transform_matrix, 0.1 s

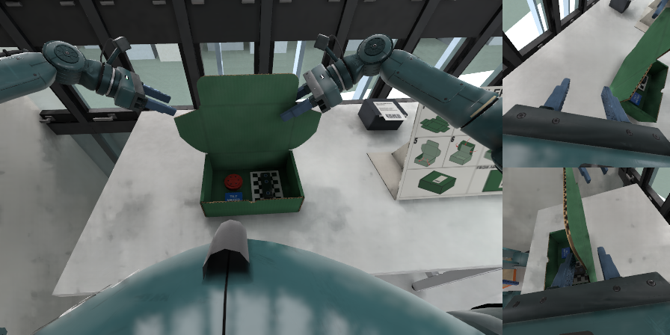R 527 -125 221, 1 82 -58, 100 -2 -1, 40. L 604 176 204, 28 -70 -65, -93 -37 0, 57. Base. Head -5 50. Camera 106 -6 512, 64 -6 -77, -9 -100 0
right matrix: 0.016 1.000 0.011 0.527 0.578 -0.018 0.816 -0.125 0.816 -0.006 -0.578 0.221; gripper: 0.040
left matrix: 0.245 -0.927 0.284 0.604 -0.606 -0.375 -0.702 0.176 0.757 0.000 -0.654 0.204; gripper: 0.057
base: 0.000 0.000 0.000
head: -0.086 0.873

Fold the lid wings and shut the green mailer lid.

right matrix: 0.016 1.000 0.012 0.527 0.578 -0.019 0.816 -0.126 0.816 -0.006 -0.578 0.221; gripper: 0.027
left matrix: 0.244 -0.927 0.284 0.604 -0.606 -0.375 -0.702 0.176 0.757 0.000 -0.654 0.205
